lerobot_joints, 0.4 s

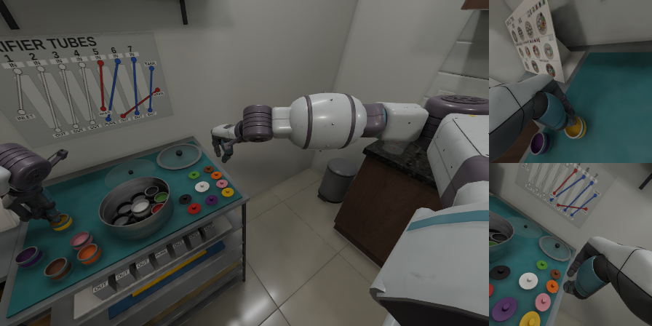R joints 99 78 -80 125 39 -56 63, 693 -359 1000, 24 0 -97, 97 -2 24, 3, tips 21 41 153, 24 75 155, 8 54 93. L joints 113 33 -99 83 58 -85 104, 870 183 908, -7 -8 -99, -65 -75 11, 0, tips 21 -48 154, 25 -68 156, 9 -54 93. Torso joints 451. Base. Camera 197 -55 1420, 60 -50 -62, -64 -77 0
{"right_j1.pos": 98.9, "right_j2.pos": 78.1, "right_j3.pos": -80.1, "right_j4.pos": 124.6, "right_j5.pos": 39.4, "right_j6.pos": -55.6, "right_j7.pos": 63.2, "right_grip.pos": 3, "right_thumb_x.pos": 21.2, "right_thumb_y.pos": 40.9, "right_thumb_z.pos": 153.4, "right_index_x.pos": 24.1, "right_index_y.pos": 75.1, "right_index_z.pos": 155.5, "right_middle_x.pos": 8.4, "right_middle_y.pos": 54.1, "right_middle_z.pos": 92.8, "left_j1.pos": 113.0, "left_j2.pos": 32.6, "left_j3.pos": -99.0, "left_j4.pos": 82.6, "left_j5.pos": 58.5, "left_j6.pos": -85.5, "left_j7.pos": 103.7, "left_grip.pos": 0, "left_thumb_x.pos": 21.1, "left_thumb_y.pos": -47.9, "left_thumb_z.pos": 154.1, "left_index_x.pos": 24.6, "left_index_y.pos": -68.1, "left_index_z.pos": 156.0, "left_middle_x.pos": 8.7, "left_middle_y.pos": -54.3, "left_middle_z.pos": 92.9, "t1.pos": 451.4, "forward.pos": 0.0, "left.pos": 0.0, "turn_left.pos": 0.0}

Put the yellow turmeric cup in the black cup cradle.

{"right_j1.pos": 99.0, "right_j2.pos": 78.1, "right_j3.pos": -80.1, "right_j4.pos": 124.6, "right_j5.pos": 39.5, "right_j6.pos": -55.6, "right_j7.pos": 63.0, "right_grip.pos": 3, "right_thumb_x.pos": 21.5, "right_thumb_y.pos": 41.1, "right_thumb_z.pos": 153.4, "right_index_x.pos": 24.1, "right_index_y.pos": 75.9, "right_index_z.pos": 155.5, "right_middle_x.pos": 8.4, "right_middle_y.pos": 53.8, "right_middle_z.pos": 92.2, "left_j1.pos": 117.6, "left_j2.pos": 32.6, "left_j3.pos": -97.2, "left_j4.pos": 89.3, "left_j5.pos": 61.6, "left_j6.pos": -91.7, "left_j7.pos": 105.7, "left_grip.pos": 0, "left_thumb_x.pos": 22.8, "left_thumb_y.pos": -58.3, "left_thumb_z.pos": 149.6, "left_index_x.pos": 26.7, "left_index_y.pos": -56.7, "left_index_z.pos": 151.8, "left_middle_x.pos": 8.8, "left_middle_y.pos": -54.4, "left_middle_z.pos": 86.9, "t1.pos": 450.5, "forward.pos": 0.1, "left.pos": 0.1, "turn_left.pos": 0.0}
